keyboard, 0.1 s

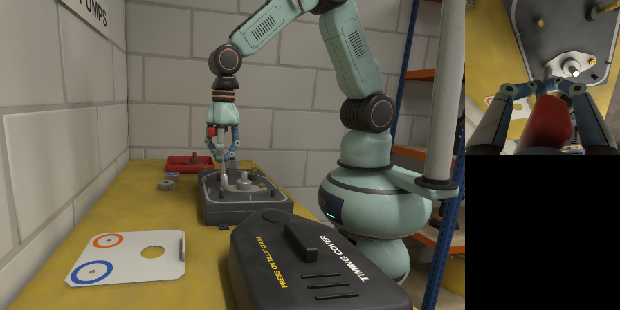R -24 155 699, 0 100 0, 86 0 -51, 5, tips 0 -8 145, 11 6 145, -11 4 145. Base. Camera 1161, 1 21 98, 100 -5 0

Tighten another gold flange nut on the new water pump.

-
